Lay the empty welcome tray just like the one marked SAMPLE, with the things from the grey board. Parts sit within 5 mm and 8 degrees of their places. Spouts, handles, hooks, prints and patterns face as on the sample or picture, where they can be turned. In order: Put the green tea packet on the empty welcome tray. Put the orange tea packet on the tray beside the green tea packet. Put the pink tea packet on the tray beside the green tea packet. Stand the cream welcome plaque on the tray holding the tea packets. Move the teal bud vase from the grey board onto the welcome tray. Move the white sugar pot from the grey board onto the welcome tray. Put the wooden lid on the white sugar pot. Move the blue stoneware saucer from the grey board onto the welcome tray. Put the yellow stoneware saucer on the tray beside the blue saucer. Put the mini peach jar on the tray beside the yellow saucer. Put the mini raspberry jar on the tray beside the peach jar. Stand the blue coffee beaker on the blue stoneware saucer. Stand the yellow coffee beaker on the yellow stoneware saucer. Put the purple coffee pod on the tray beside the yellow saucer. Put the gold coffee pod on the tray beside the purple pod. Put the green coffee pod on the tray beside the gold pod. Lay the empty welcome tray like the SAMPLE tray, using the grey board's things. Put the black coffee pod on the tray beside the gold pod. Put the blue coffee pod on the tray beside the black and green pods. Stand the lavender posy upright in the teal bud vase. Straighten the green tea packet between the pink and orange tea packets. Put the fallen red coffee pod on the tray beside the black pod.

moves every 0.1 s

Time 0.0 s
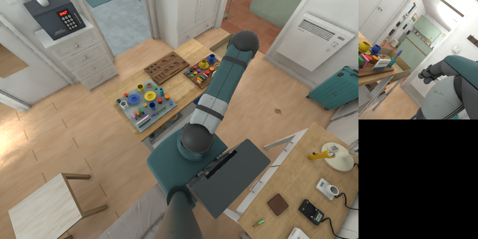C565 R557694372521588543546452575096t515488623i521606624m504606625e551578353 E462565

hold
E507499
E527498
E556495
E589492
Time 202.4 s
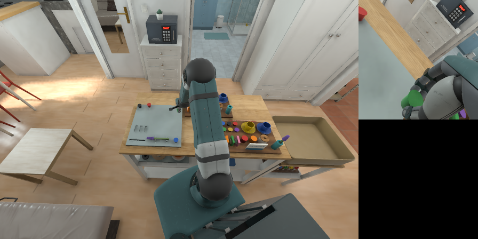C552 R497689420500600504484496599023t516527624i521566625m504563626e513564343 E476553

R527495553500505499500
R528497554500505499500
R529498553501505499500
R528500552501505499500
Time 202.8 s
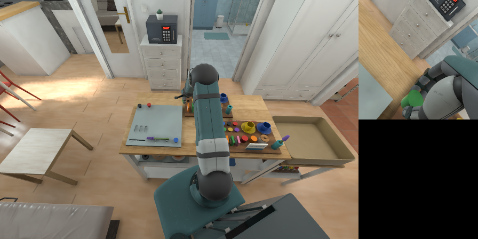C553 R508688441501600503491497600023t516527624i521566625m504563626e519573349 E476553

R524512544
R518523534501503499500
R511528519
R505524508501501500500
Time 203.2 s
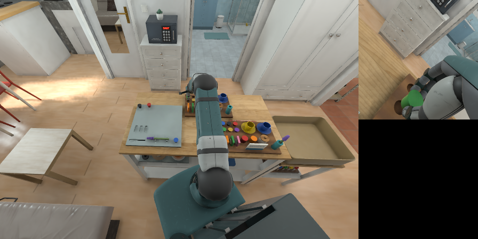C553 R516695455502600503495497600023t516527624i521566625m504563626e522588356 E476553

R501514501
hold
hold
hold
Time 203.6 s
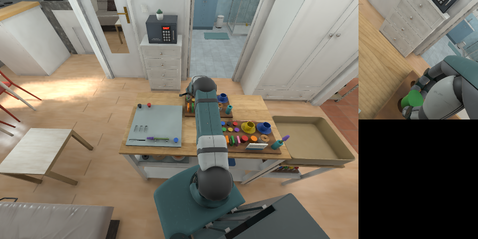C553 R516698456502600504495496600023t516527624i521566625m504563626e522591357 E476553

R500502500500499499500
R500503500500498498500
R500506500
R500508500
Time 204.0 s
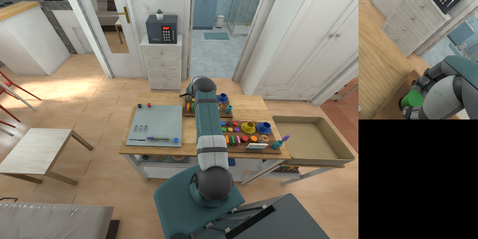C553 R516700456503600504493496600023t516527624i521566625m504563626e522592358 E476553

R500510500
R500509500
R500505500
hold
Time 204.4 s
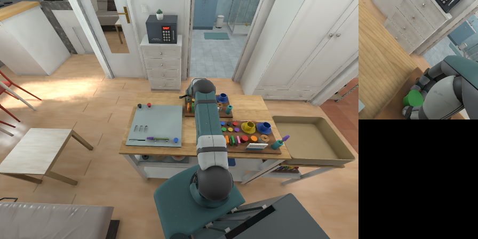C553 R516703456503600504493496600023t516527624i521566625m504563626e522594358 E476553

hold
Rt499503500i500498500m500498500
Rt500501500i500499500m500499500
Rt500499500i500501500m500501500
Rt500497500i500503500m500503500
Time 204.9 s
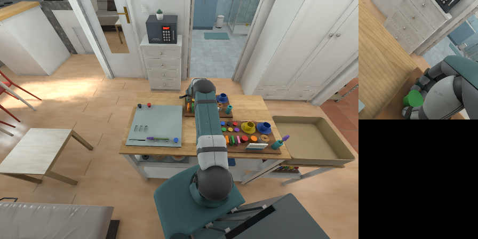C553 R516703456503600504493496600025t515526625i521566625m504564626e522594358 E476553

Rt500495500i500505500m500505500
Rt500495500i500505500m500508500
Rt500498500i500503500m500506499
Rm500503499
